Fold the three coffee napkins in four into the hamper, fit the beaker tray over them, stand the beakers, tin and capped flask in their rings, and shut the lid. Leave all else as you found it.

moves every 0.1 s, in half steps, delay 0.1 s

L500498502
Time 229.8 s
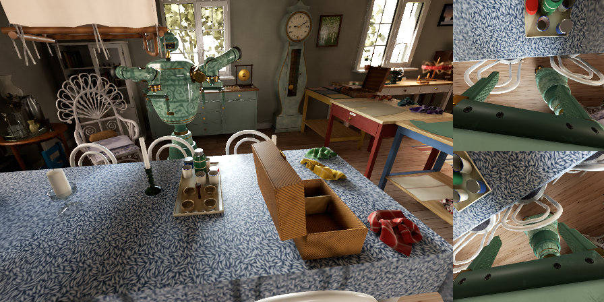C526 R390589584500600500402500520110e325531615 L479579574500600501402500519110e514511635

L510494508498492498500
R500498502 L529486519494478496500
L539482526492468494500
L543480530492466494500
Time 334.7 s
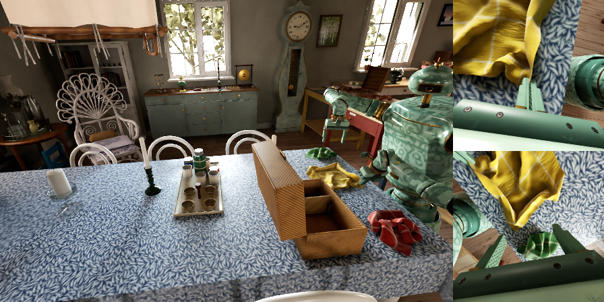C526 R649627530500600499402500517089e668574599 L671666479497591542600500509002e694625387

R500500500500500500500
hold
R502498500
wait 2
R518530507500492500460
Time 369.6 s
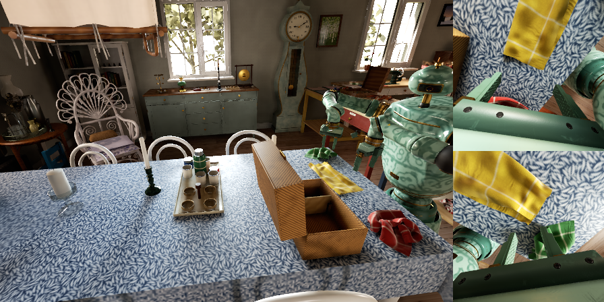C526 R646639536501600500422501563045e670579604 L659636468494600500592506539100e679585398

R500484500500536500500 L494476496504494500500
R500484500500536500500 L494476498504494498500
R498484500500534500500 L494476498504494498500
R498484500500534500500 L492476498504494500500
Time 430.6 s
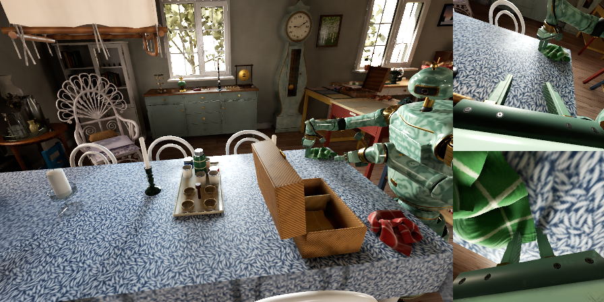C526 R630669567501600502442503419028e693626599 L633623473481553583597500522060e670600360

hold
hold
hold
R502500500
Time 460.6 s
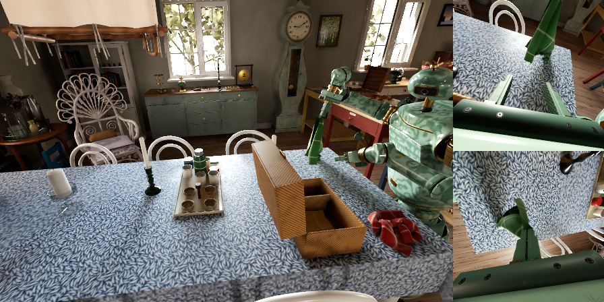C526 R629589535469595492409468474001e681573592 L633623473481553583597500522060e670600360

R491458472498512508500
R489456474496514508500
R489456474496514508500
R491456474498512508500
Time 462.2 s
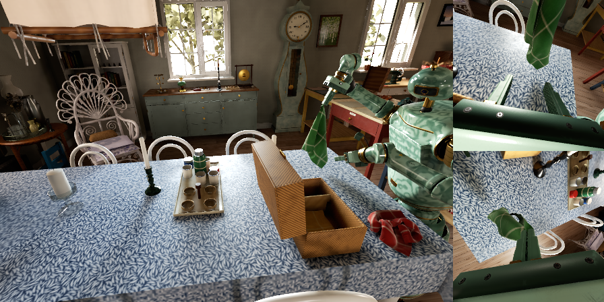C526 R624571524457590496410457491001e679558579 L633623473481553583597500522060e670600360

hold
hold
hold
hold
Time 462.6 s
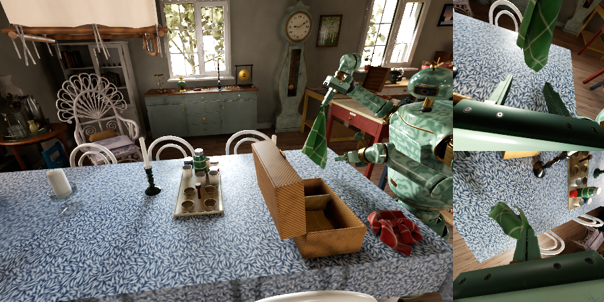C526 R624571524457590496410457491001e679558579 L633623473481553583597500522060e670600360

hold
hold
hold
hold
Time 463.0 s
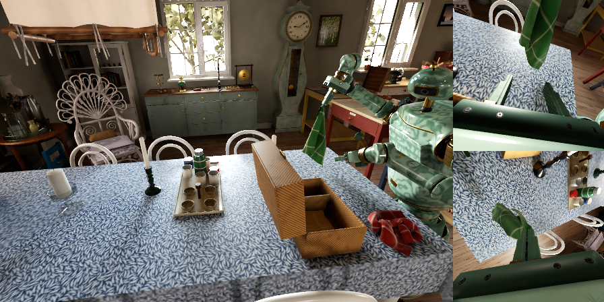C526 R624571524457590496410457491001e679558579 L633623473481553583597500522060e670600360

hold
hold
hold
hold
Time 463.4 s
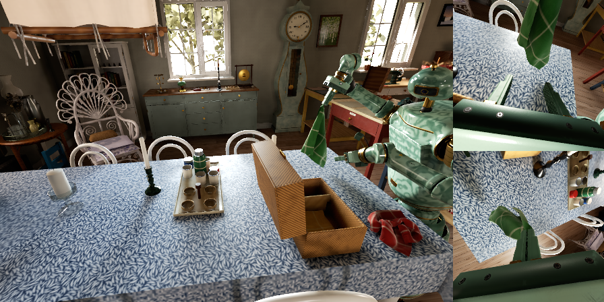C526 R624571524457590496410457491001e679558579 L633623473481553583597500522060e670600360

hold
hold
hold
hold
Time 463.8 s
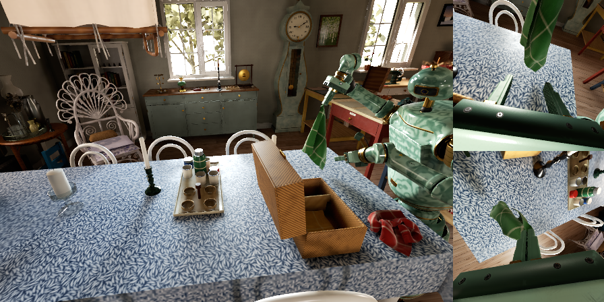C526 R624571524457590496410457491001e679558579 L633623473481553583597500522060e670600360

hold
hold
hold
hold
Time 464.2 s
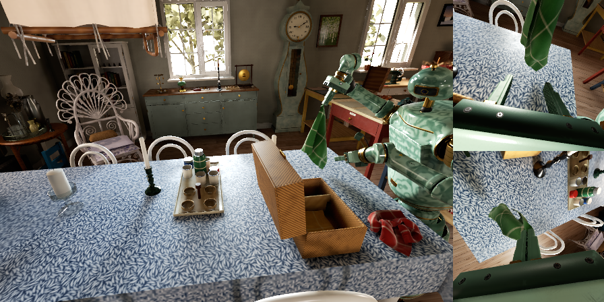C526 R624571524457590496410457491001e679558579 L633623473481553583597500522060e670600360

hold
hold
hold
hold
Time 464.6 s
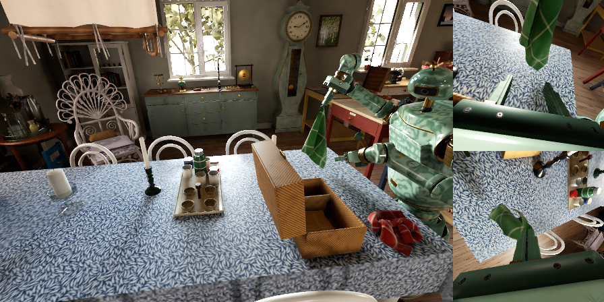C526 R624571524457590496410457491001e679558579 L633623473481553583597500522060e670600360

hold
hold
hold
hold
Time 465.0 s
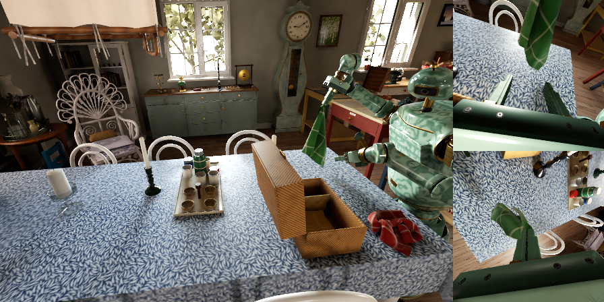C526 R624571524457590496410457491001e679558579 L633623473481553583597500522060e670600360

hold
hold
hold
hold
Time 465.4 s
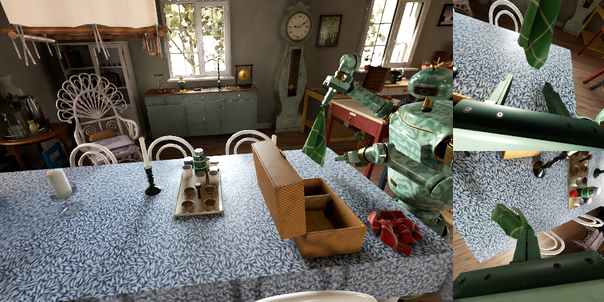C526 R624571524457590496410457491001e679558579 L633623473481553583597500522060e670600360

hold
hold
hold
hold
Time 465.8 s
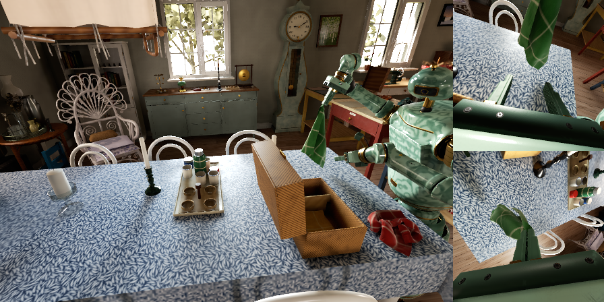C526 R624571524457590496410457491001e679558579 L633623473481553583597500522060e670600360

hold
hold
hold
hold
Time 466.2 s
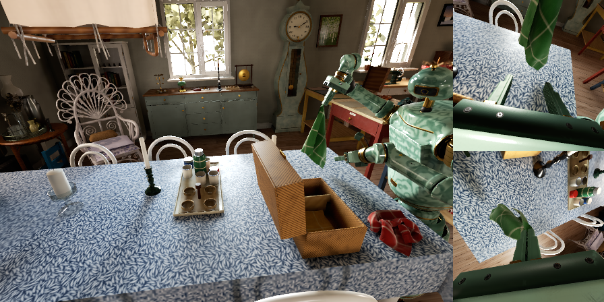C526 R624571524457590496410457491001e679558579 L633623473481553583597500522060e670600360

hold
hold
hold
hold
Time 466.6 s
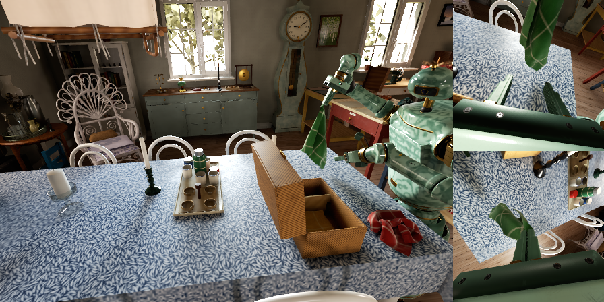C526 R624571524457590496410457491001e679558579 L633623473481553583597500522060e670600360

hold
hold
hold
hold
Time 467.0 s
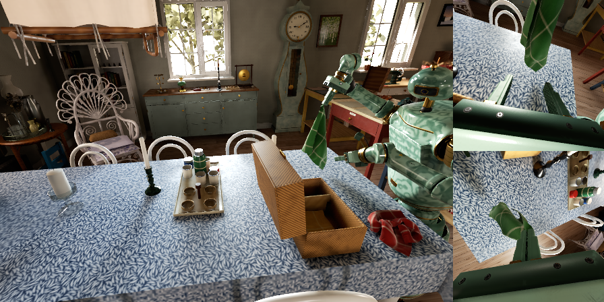C526 R624571524457590496410457491001e679558579 L633623473481553583597500522060e670600360

R506494500 L501500512504500500468
R510490500 L499502524506502502500
R512490501 L497504528508502502500
R514490503 L495504526508502502500
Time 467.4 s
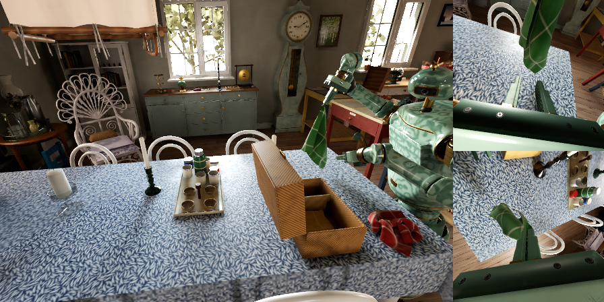C526 R625570524457590496410457491001e679557579 L633624476481550584598500522028e668601362

R514490501 L497504526508502502500
R514490501 L497504528508502504500
R514490501 L497504528508500504500
R514490501 L497504526508500502500
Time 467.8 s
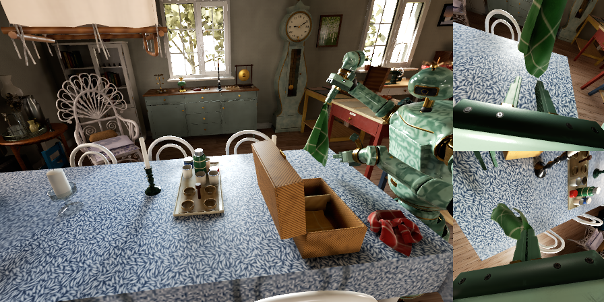C526 R628568524457590496410457491001e681555580 L632625482482545588598500520028e665604365

R514488501 L497502526510502502500
R512488501 L497502528510502502500
R512490501 L497504526508502502500
R514490501 L497504526508502502500
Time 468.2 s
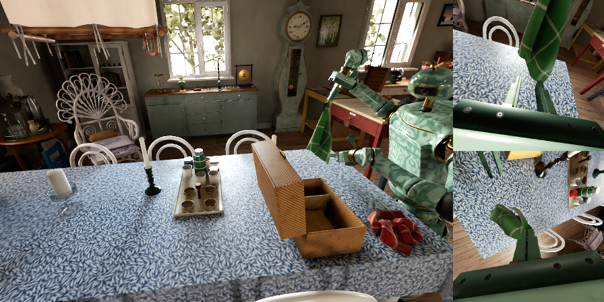C526 R631566524457590496410457491001e683553581 L631626489483538591598500519028e661609369

R514490499 L497502526508502502500
R514490499 L497502528508500502500
R514490501 L497504528508500502500
R514488501 L497504526508502502500
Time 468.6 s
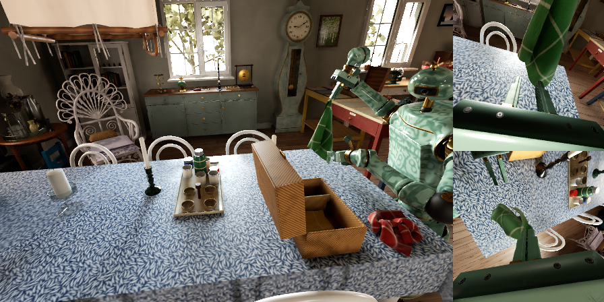C526 R634564524457590496410457492001e685551581 L630627495483532593598499518028e658613374

R512490501 L497504526508502502500
R512490501 L497504526508502504500
R514490501 L497504526508502502500
R514490501 L497502524508500502500
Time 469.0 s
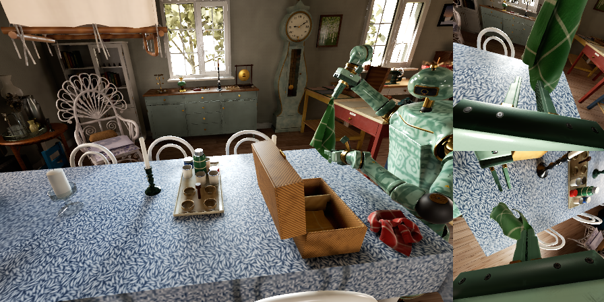C526 R636562525457590496410457491001e686550582 L630628500484527595599500516028e656616377

L499500514506500502500
L500500506
R502498500
R502498500
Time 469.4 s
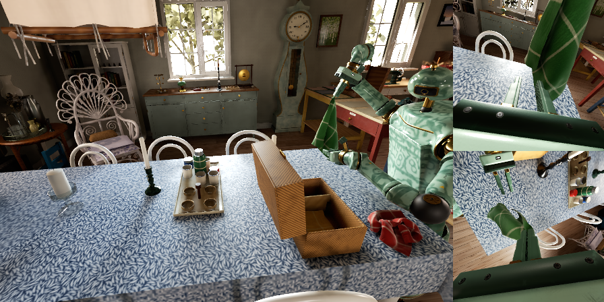C526 R637561525457590496410457491001e687549582 L629628503485524596599500516028e655618380

hold
hold
hold
hold
